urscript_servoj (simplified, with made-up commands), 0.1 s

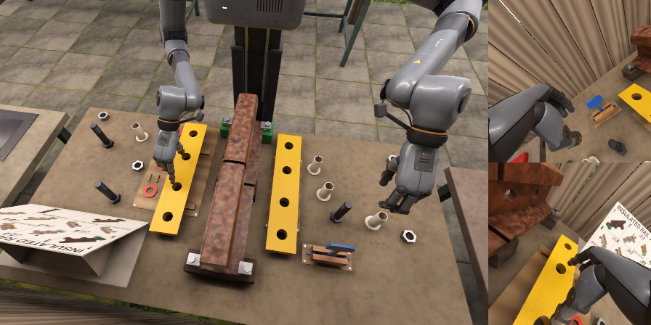R joints -14 18 -26 115 -13 -62 38, 467 -201 83, 4 -1 -100, 99 -12 4, 66, tips 17 -10 123, 29 101 125, 6 44 75, -13 41 67. L joints 13 83 -24 117 55 -54 43, 565 371 277, 0 0 -100, -100 0 0, 38, tips 17 -19 124, 26 -74 125, 6 -74 124, -13 -40 67. Torso joints 770. Base. Camera 840 87 795, -51 -8 -86, -15 99 0
right: servoj([-0.2439, 0.3185, -0.4496, 2.0035, -0.2235, -1.0806, 0.6699])
right: rq_move(81)
right: set_thumb([0.017, -0.010, 0.123])
right: set_index([0.029, 0.101, 0.125])
right: set_middle([0.006, 0.044, 0.075])
right: set_ring([-0.013, 0.041, 0.067])
left: servoj([0.2316, 1.4505, -0.4125, 2.0441, 0.9592, -0.9416, 0.7522])
left: rq_move(153)
left: set_thumb([0.017, -0.019, 0.124])
left: set_index([0.026, -0.074, 0.125])
left: set_middle([0.006, -0.074, 0.124])
left: set_ring([-0.013, -0.040, 0.067])
set_torso([0.770])
set_base([0.000, 0.000, 0.0000])

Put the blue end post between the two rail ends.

right: servoj([-0.2434, 0.3186, -0.4494, 2.0024, -0.2223, -1.0804, 0.6697])
right: set_index([0.029, 0.102, 0.125])
left: servoj([0.3846, 1.2519, -0.5603, 1.8830, 0.8347, -0.9675, 0.7238])
left: set_index([0.026, -0.075, 0.125])
set_base([0.000, 0.000, -0.0003])
